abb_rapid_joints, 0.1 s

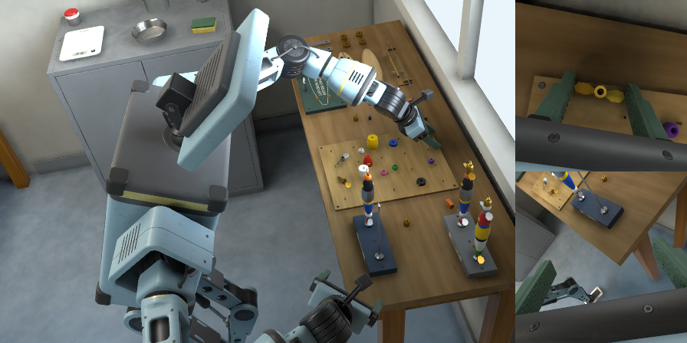R joints 64 87 -36 123 126 -54 -27, 418 -277 1071, 27 75 -60, 83 -50 -26, 110. L joints 114 41 -118 70 68 -34 51, 717 360 884, 63 3 -78, 5 -100 0, 57. Torso joints 442. Base. Camera 392 -972 2126, -12 71 -70, 99 1 -15
T_ROB_R: MoveAbsJ [63.6,86.7,-36.0,122.8,125.6,-54.1,-26.7], vmax, fine, tool0;
T_ROB_R: g_MoveTo 110.0;
T_ROB_L: MoveAbsJ [113.9,41.0,-117.9,69.8,68.4,-34.5,51.1], vmax, fine, tool0;
T_ROB_L: g_MoveTo 57.1;
Set_torso [441.9];
Set_base [0.0,0.0,0.0];

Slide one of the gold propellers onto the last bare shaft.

T_ROB_R: MoveAbsJ [63.5,86.8,-36.0,122.9,125.7,-54.0,-26.8], vmax, fine, tool0;
T_ROB_L: MoveAbsJ [115.3,41.5,-117.6,71.0,69.0,-36.3,50.4], vmax, fine, tool0;
T_ROB_L: g_MoveTo 54.1;
Set_base [0.0,0.2,0.0];
